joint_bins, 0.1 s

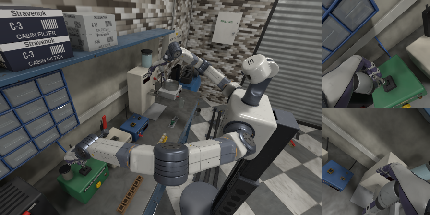R joints 107 32 -74 89 -107 95 -127, 611 -129 441, 0 0 -100, 100 0 0, 96, tips 15 -12 123, 21 106 124, 4 106 125, -13 107 122, -28 104 102. L joints -63 128 38 65 118 -32 1, 694 484 214, 5 0 -100, -100 0 -5, 2, tips 14 -40 124, 23 -58 125, 6 -55 125, -10 -43 56, -22 -42 51. Torso joints 786. Camera 218 728 848, 30 -76 -57, -91 -41 7

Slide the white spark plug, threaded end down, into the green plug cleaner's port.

128 128 128 128 128 128 128 255 128 128 128 128 128 128 128 128 128 128 128 128 128 128 128 127 128 128 128 128 129 128 0 128 128 128 128 128 128 128 128 128 128 128 128 128 128 128 128
